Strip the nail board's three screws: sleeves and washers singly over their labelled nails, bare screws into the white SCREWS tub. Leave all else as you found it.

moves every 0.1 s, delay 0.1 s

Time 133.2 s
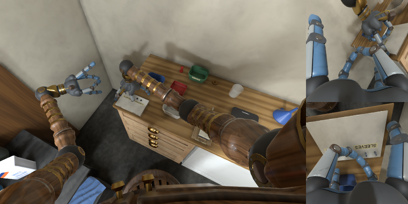C560 R467716395500600500480500598001t500490662i616500677m500511662r384500677e545645325 L417674396586517548549500413006t500513678i628500672m499487678r384500677e418657277 E487558

Rm500501500
Rt500499500m500502500
Rt500498499m500503499 Lm501518489
Rt500497499m500503499
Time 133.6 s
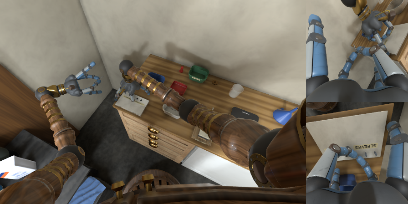C560 R466716395500600500480500598005t500488663i616500677m500512663r384500677e545645325 L417674396586517548549500413006t500513678i628500672m499487678r384500677e418657277 E487558

Rt500497500i502500499r498500499
Ri515500492m500502501r484500492
R502496499i517500491r480500489
R502490499t500499500i517500490r483500489
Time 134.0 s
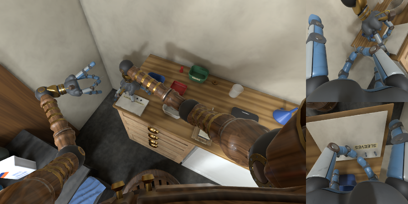C560 R467716395500600500480500598010t500485663i624500673m500515662r375500673e545645325 L417674396586517548549500413006t500513678i628500672m500487678r384500677e418657277 E487558

R502480499500499501500i516500489r488500491
R502468499501498501500i513500490r489500491
R505463498503494504500r491500493
R511466497506487510500i504500496
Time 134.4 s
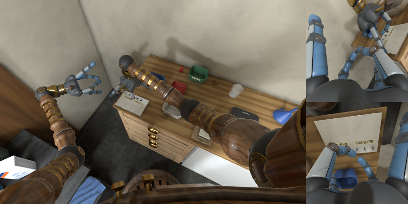C560 R467705395498600502477498597012t500484663i643500660m500515663r358500661e547645325 L417674396586517548549500413006t500513678i628500672m500487678r384500677e418657277 E487558

R516472496508482515500e535517480 L502499499
R519476496510478518500e537520472
R520479497512476519500e533521466 L510499498500501500500
R519480497512476520500e528520465 L522499496500503500500
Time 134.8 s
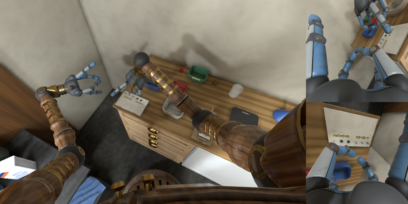C560 R473693394473596511453476585012t500484663i646500658m500515663r354500658e561653316 L418674396586516548548500413006t500513678i628500672m500487678r384500677e418657277 E487558

R519479497512476520500 L537499493500505500500
R519480497512475520500 L551499490500507500500
R519480497512475520500 L561499489500509500500
R519480498512476520500 L563499489500509500500
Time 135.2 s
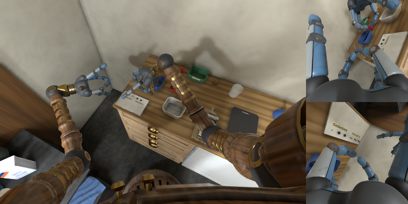C559 R480684393442580512437446556012t500484663i646500657m500515663r354500658e571660300 L436674393590517540540500408006t500513678i628500672m500487678r384500677e423660274 E487558

R518480499512476520500 L561499488500509500500
R517480499511476520500 L560499488500509499500
R518481499511476520500 L551500490501508499500
R517481499512475520500 L536499493501506499500
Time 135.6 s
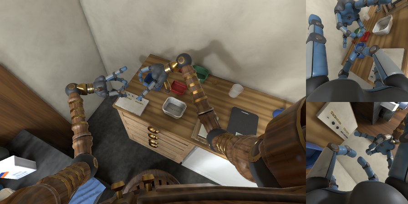C559 R486674392418558498443420520012t500484663i646500657m500515663r354500658e576661297 L463674388595517527528500404006t500513678i628500672m500487678r385500677e430663270 E487558

R515482499510478518500 L520499495
R511485499507484514500 L507499497500501500500
R506491498505490508500 L500499498
R501496498502496503500
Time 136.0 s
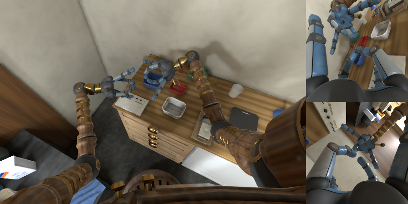C560 R492667391410539480462408493012t500484663i646500657m500515663r354500658e580657304 L471674386596517523524500403006t500513678i628500672m500487678r385500677e432663269 E487558

R500498498500499501500
hold
hold
hold
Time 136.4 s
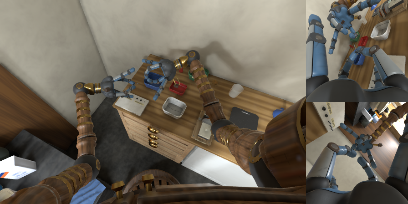C559 R492666391410537478464407491012t500484663i646500657m500515663r354500658e581656306 L471674386596517523524500403006t500513678i628500672m500487678r385500677e433663269 E487558

hold
R498500499 L498499499
hold
R498499498
L499500498
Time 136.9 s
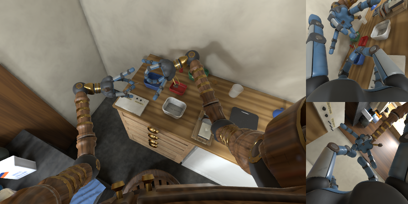C560 R492666391410537478464407491012t500484663i646500657m500515663r354500658e581656306 L471674386596517523524500403006t500513678i628500672m500487678r385500677e432663269 E487558

hold
hold
R494502497t500496500m500504500
R486505496m500505500
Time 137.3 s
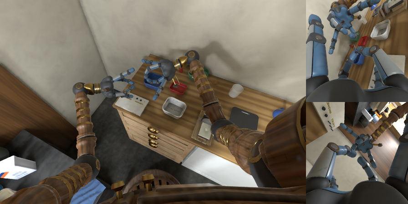C559 R492666391410537478464407491012t500484663i646500657m500515663r354500658e581656306 L471674386596517523524500403006t500513678i628500672m500487678r385500677e432663269 E487558

R479508494e496500502
R475509492
R474510492t500499500
R475509492
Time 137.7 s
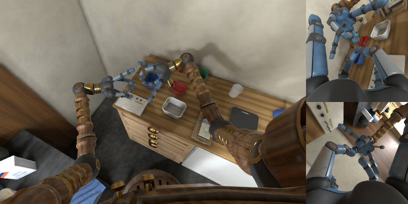C560 R483670389410537478464407491020t500480663i646500657m500520663r354500658e578657305 L471674386596517523524500403006t500513678i628500672m500487678r385500677e432663269 E487558

R479507493
R484506494 L500499499
R489504496
R494502497
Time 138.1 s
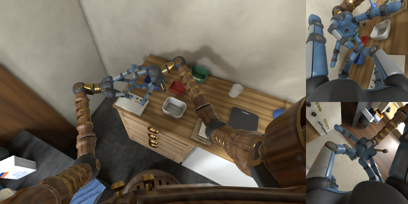C559 R474674387410537478464407491021t500480663i646500657m500520663r354500658e575658305 L471674386596517523524500403006t500513678i628500672m500487678r385500677e433663269 E487558

R498500498
hold
R500499499
hold
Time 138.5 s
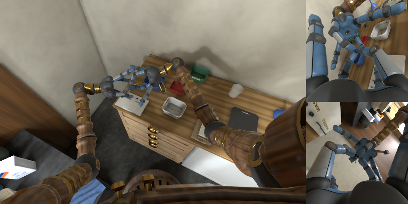C559 R472674386410537478464407491021t500480663i646500657m500520663r354500658e574658304 L471674386596517523524500403006t500513678i628500672m500487678r385500677e432663269 E487558

Rt500503500m500497500
Rt500505500m500495500
Rt500505500
Rt500505500m500495500
Rt500505500m500495500
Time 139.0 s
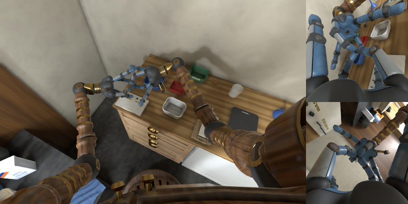C559 R472674386410537478464407491012t500485663i646500657m500516663r354500658e574658304 L471674386596517523524500403006t500513678i628500672m500487678r385500677e433663269 E487558

Rt500505500m500495500
Rt500505500m500495500
Rt500506499m500499499
Rt500502497i498500502m500496496r501500501
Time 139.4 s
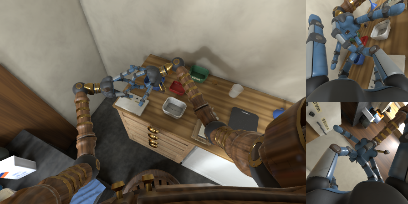C559 R473674386410537478464407491005t500488665i646500657m500513665r354500658e574658304 L471674386596517523524500403006t500513678i628500672m500487678r385500677e432663269 E487558

Ri495500504r503500503
Ri494500505m500496497r504500504
Ri493500505r504500504
hold
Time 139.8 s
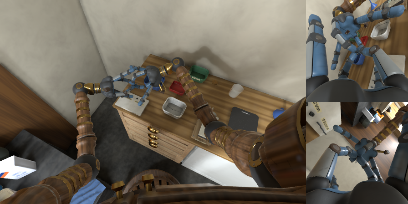C559 R472674386410537478464407491005t500488663i641500662m500513663r358500661e574658304 L471674386596517523524500403006t500513678i628500672m500487678r385500677e432663269 E487558

Ri496500504r502500502
hold
Ri497500503 Lt500490494m501513492
Ri501500499 Lt500497498m500505497
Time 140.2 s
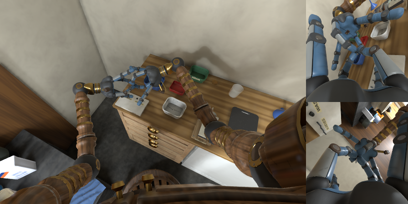C559 R472674386410537478464407491005t500488663i637500665m500513663r361500664e574658304 L471674386596517523524500403006t500513678i628500672m500487678r385500677e432663269 E487558

Lt500501500i501500500m500499500
Lt500501500m500499500
Ri499500500 Lt500502500m500498500
Lt500502500i500500501m500498500
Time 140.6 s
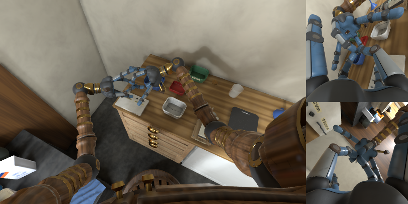C559 R472674386410537478464407491005t500488663i638500664m500513663r362500664e574658304 L471674386596517523524500403010t500515679i628500672m501485678r385500677e432663269 E487558

Ri497500502 Lt500506500i502500499m500494500r494500497
Li510500493r484500491
Lt500504500i512500491r480500488
Li508500493m499498501r480500487
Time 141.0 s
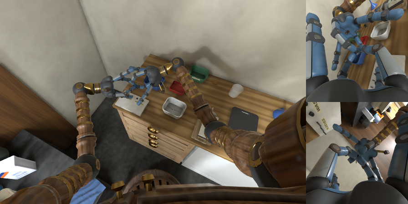C559 R472674386410537478464407491005t500488663i635500666m500513663r362500664e574658304 L471674386596517523524500403021t500521679i634500668m501480678r374500672e432663269 E487558

Li506500495r485500490
Li507500494
R501499499 L499499498r495500496
R505497500 L495498497
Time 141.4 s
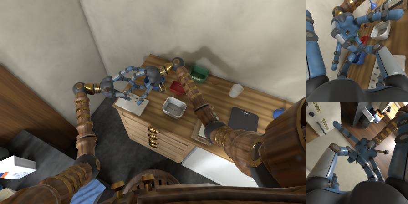C559 R472674386410537478464407491005t500488663i635500667m500513663r362500664e574658304 L471674386596517523524500403023t500521679i643500660m500479679r356500659e432663269 E487558

R511494501 L488498496i502500498
R518491503 L478499493500498500500
R524491504 L472499491500496500500
R532494501500504499500 L478500493500496500500
